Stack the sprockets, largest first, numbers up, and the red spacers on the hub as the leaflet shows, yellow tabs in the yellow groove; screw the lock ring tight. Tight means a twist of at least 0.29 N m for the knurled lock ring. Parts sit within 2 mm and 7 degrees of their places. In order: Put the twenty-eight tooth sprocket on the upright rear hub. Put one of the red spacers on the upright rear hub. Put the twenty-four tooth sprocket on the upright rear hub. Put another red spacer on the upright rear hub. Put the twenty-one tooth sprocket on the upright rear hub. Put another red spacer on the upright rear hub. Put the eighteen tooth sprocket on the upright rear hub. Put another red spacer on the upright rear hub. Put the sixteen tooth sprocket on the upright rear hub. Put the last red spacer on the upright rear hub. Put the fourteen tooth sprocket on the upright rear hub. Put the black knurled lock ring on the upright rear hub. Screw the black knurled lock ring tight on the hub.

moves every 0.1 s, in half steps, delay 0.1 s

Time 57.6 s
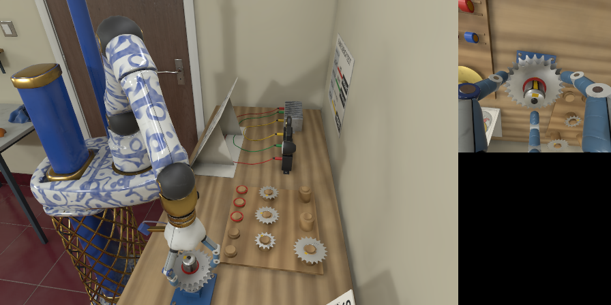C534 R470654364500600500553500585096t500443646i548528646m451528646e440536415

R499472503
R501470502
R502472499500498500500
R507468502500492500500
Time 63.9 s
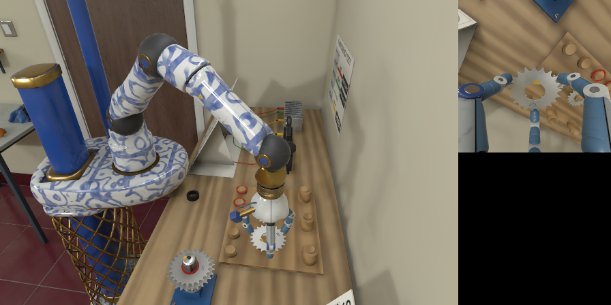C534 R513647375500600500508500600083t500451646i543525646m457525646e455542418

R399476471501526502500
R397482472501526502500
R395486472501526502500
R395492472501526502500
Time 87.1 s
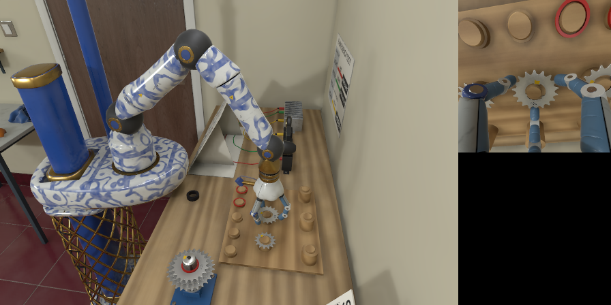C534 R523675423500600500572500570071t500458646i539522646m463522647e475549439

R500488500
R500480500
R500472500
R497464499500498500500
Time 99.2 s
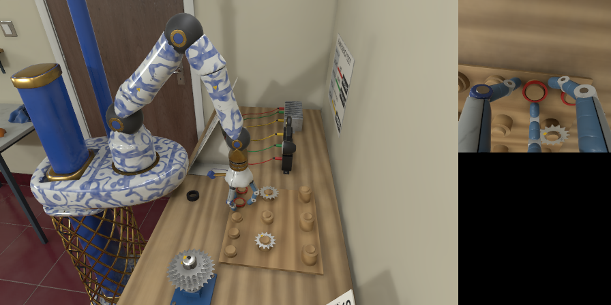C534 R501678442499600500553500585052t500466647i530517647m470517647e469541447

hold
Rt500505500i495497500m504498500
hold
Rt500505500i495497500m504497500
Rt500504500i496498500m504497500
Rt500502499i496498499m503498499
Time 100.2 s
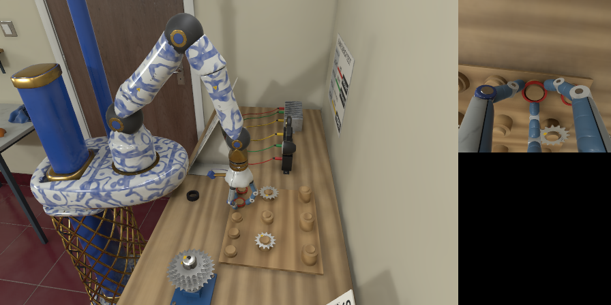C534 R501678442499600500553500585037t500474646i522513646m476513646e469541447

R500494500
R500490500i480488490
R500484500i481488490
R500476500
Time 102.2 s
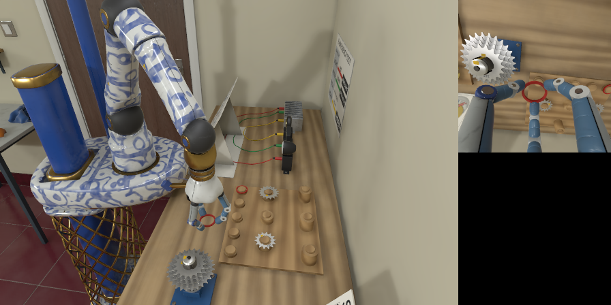C534 R477643380500600501553500585037t500474646i523513646m477513646e438527430

R461492404
R467506416
R475522439
R486530465
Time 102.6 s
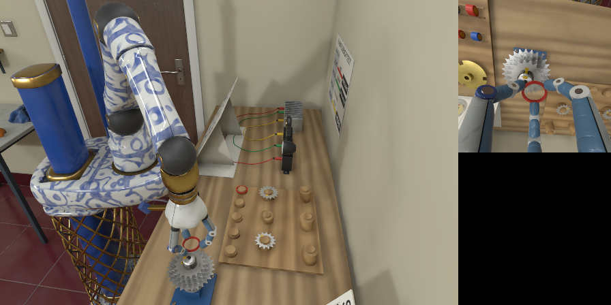C534 R470645365499600501553499585037t500474646i523513646m477513646e438532420

R495526487
R499516498
hold
hold
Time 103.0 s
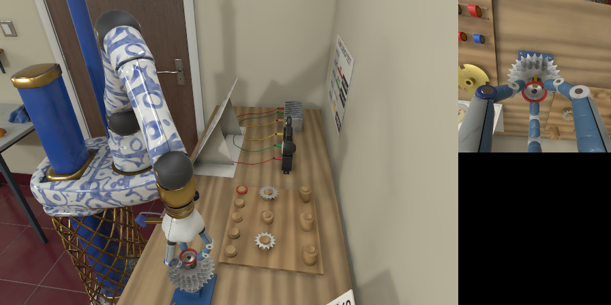C534 R470648364499600500553500585037t500474646i523513646m477513646e439534418

hold
R500502500
R500506500
R500508500
R500510500
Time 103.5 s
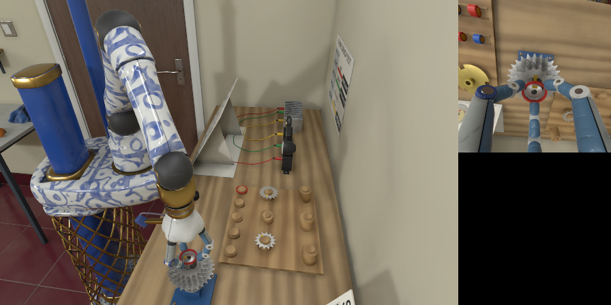C534 R470649364499600500553500585037t500474646i523513646m477513646e439534417

R500512500
R500512500
R500510500
R500508500e508504499
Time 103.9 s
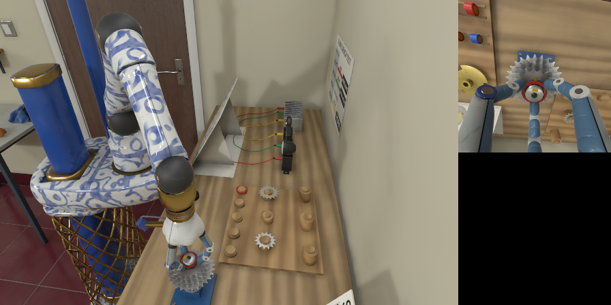C534 R470652364500600500553500585037t500474646i523513646m477513646e440535416

hold
hold
hold
Rt500508497i490494496m509494496
Rt500499500i499500500m501500500
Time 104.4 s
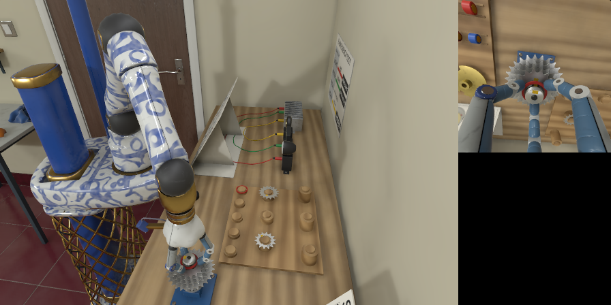C534 R470652364499600500553500585039t500473646i523513646m475513646e440535416

Ri501500500m499500500
Rt500499500i501501500m499501500
Rt500498500i502501500m499501500
Rt500498500i502501500m498501500
Rt500491500i508505500m493504500
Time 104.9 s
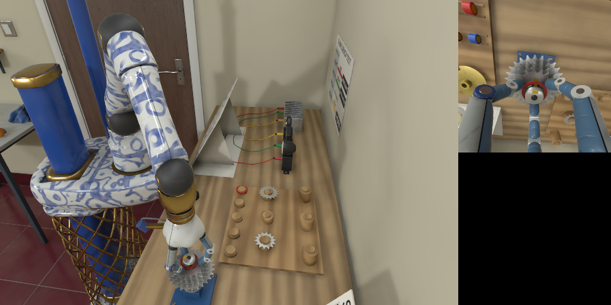C534 R470652364499600500553500585045t500470646i526515646m473515646e440535416

Rt500486500i513507500m488507500
Rt500486500i513508500m488507500
Ri509505500
hold
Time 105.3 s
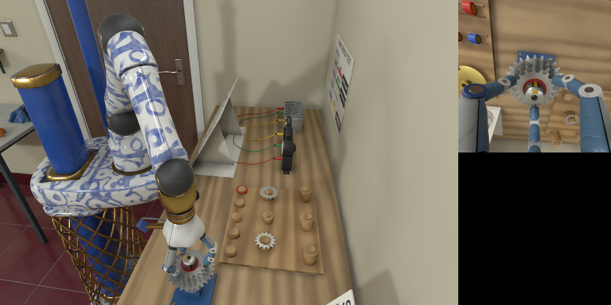C534 R470652364499600500553500585073t500455646i538522646m462522646e440535416

hold
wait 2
R500498500
R500492500
R500484500
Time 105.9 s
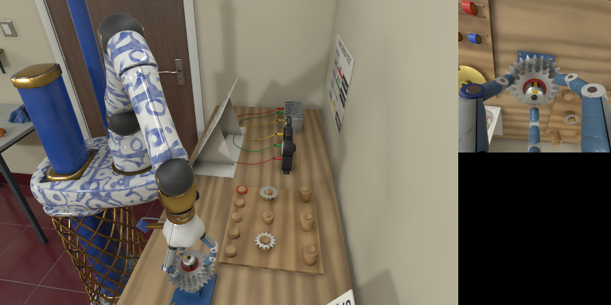C534 R470651364500600500553500585076t500454646i540523646m460522646e440535417

R500476500
R502470506502496499500
R508464510500488500500
R518470528500480500500
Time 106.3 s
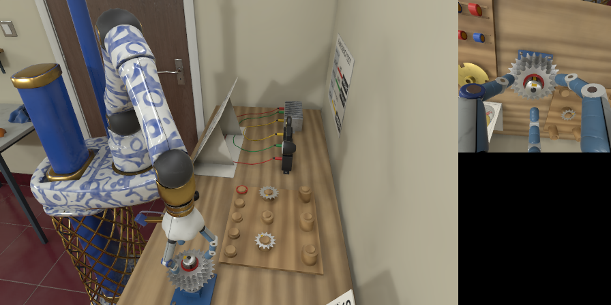C534 R471645365500600500548500588076t500454646i540523646m460522646e438532420

R536484555500474500500
R549498576500472500500
R556504582500470500500
R557510586502470499500
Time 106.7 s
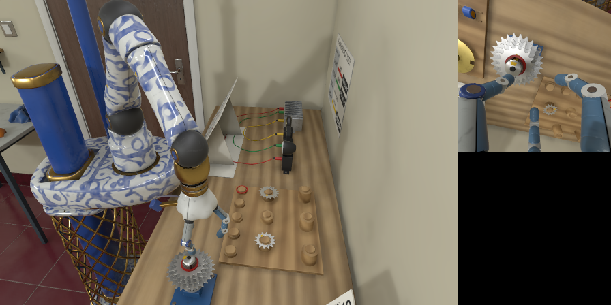C534 R482644382500600500528500596076t500454646i540523646m460522646e439529427

R556514584502470499500
R557518586502470499500
R556522584500470500500
R555524585500470500500
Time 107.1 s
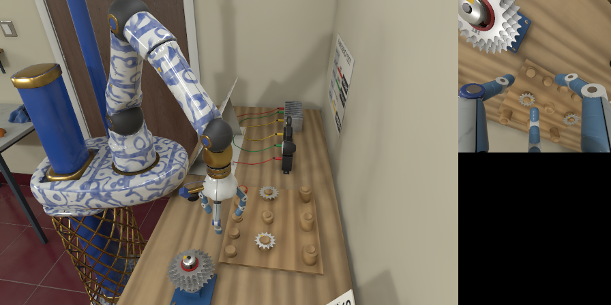C534 R492648398500600500508500600076t500454646i540523646m460522646e444529432

R555522585502472499500
R556522584502472499500
R556522582500470500500
R556522584500470500500
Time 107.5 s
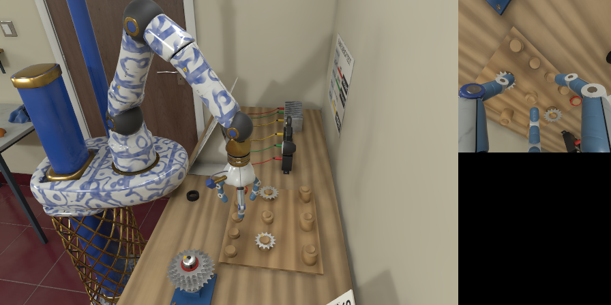C534 R506653418499600500483500599076t500454646i540523646m460522646e452531435

R555522585502470499500
R555522585501472497500
R555524585499472498500
R556526584500470500500
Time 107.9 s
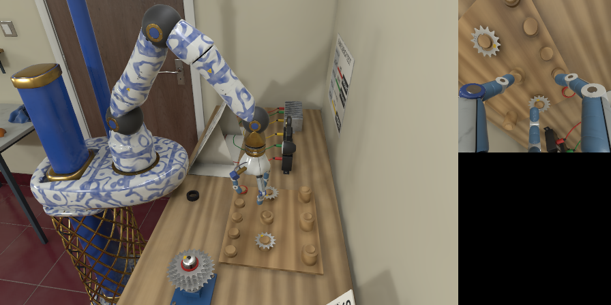C534 R518659437499600500462500593076t500454646i540523646m460522646e461536440

R553530581502470499500
R545536569501470497500
R533544552501470497500
R521542531500474500500
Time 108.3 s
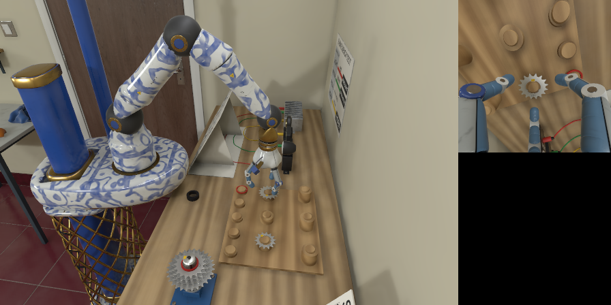C534 R526666449499600500445499583076t500454646i540523646m460522646e471543443

R511530513500482500500
R504516505501488497500
hold
hold
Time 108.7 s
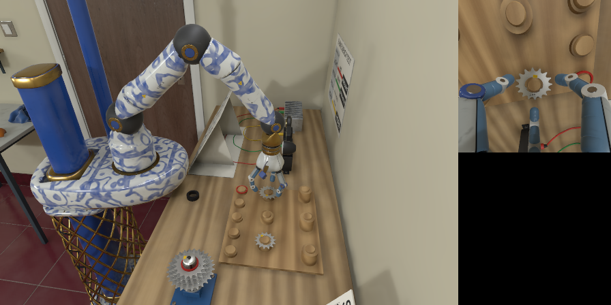C534 R527670451500600501437499577076t500454646i540523646m460522646e474546443

hold
hold
R499506498
R501514496498500501500
R501518496
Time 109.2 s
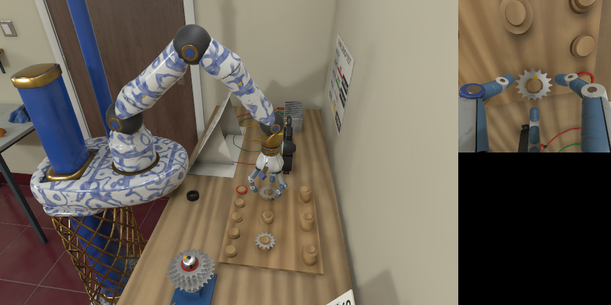C534 R527672451499600500437500577076t500454646i540523646m460522646e475547443

R500518500
R500514500
R500510500
hold
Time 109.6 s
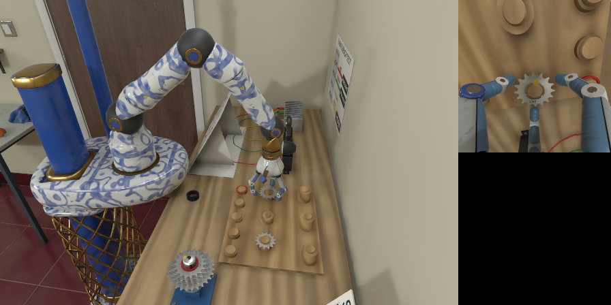C534 R527675451499600500437500577076t500454646i540523646m460522646e477549443

hold
hold
Rt500505500i495497500m505498500
R500500500t500510500i491495500m509495500
Rt500503500i495497500m505498500
